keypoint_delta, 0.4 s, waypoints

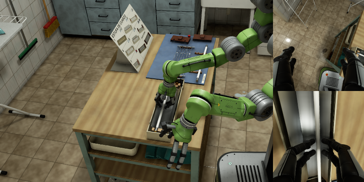R 29 1202 1264, -20 98 5, -94 -21 27, 15, tips 18 -16 146, 18 16 146, -18 16 146, -18 -16 147. L 29 973 769, -44 90 -4, -12 -1 99, 126, tips 18 74 147, 18 -74 147, -18 -74 147, -18 74 147. Base. Camera 1246, -7 65 75, 99 10 0

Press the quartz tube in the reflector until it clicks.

R494494501515501497506502500t500500500i500500500m500500500r500500500 L500500500 B500500500
